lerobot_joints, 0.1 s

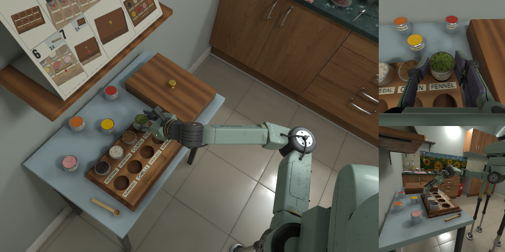R joints 95 89 -84 121 -130 59 54, 756 -302 851, 77 -26 -59, -32 -95 0, 51. Torso joints 543. Base. Camera 535 190 1775, 5 -50 -86, -94 -32 13
{"j1.pos": 94.8, "j2.pos": 88.7, "j3.pos": -83.9, "j4.pos": 120.6, "j5.pos": -129.5, "j6.pos": 59.1, "j7.pos": 54.1, "grip.pos": 42, "t1.pos": 543.1, "forward.pos": 0.0, "left.pos": 0.0, "turn_left.pos": 0.0}

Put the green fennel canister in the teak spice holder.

{"j1.pos": 95.1, "j2.pos": 88.4, "j3.pos": -84.1, "j4.pos": 120.8, "j5.pos": -129.9, "j6.pos": 59.0, "j7.pos": 54.2, "grip.pos": 35, "t1.pos": 543.1, "forward.pos": 0.2, "left.pos": -0.1, "turn_left.pos": 0.0}
